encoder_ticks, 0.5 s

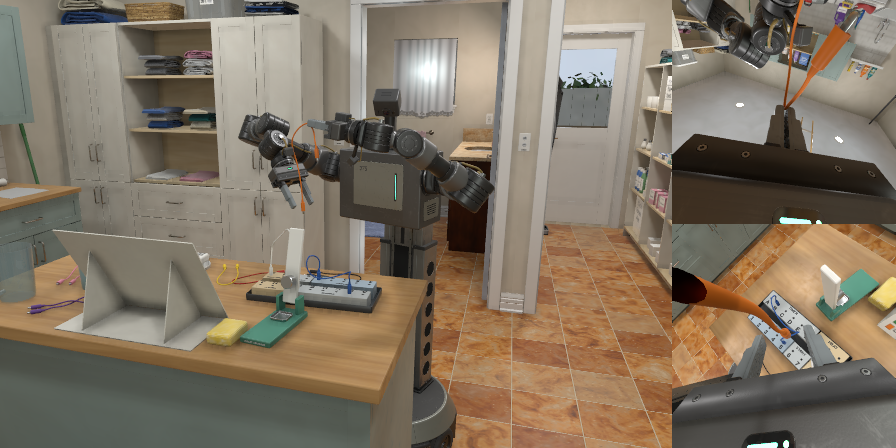R joints 117 19 -97 86 -50 28 100, 587 17 290, 12 63 -77, 97 -24 -4, 54. L joints 93 37 -56 88 -25 32 -83, 596 72 526, 11 -98 14, 99 11 0, 3. Torso joints 725. Base. Camera 1796 1044 631, -78 -58 -25, -60 80 0
3374,2264,949,3028,1480,2365,3183,54,3111,2466,1407,3047,1763,2410,1101,3,725,0,0,2048

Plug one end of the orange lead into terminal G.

3371,2259,951,3027,1482,2359,3185,54,3111,2466,1407,3047,1763,2410,1101,4,725,0,0,2048
